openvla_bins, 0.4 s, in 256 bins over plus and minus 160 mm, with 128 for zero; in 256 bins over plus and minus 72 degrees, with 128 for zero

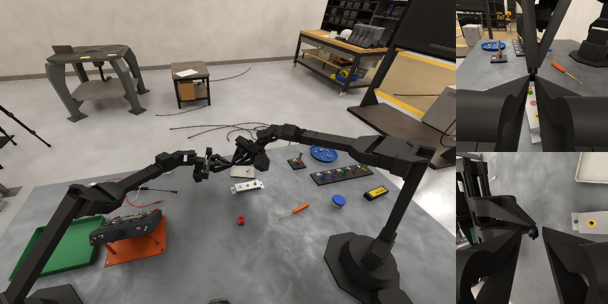R 30 43 743, -66 56 50, 75 46 47, 22. L 5 54 758, 98 15 11, -2 66 -75, 5. Camera 676, 0 -75 -66

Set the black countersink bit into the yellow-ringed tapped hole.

126 129 129 128 127 128 82 128 128 128 128 128 128 0
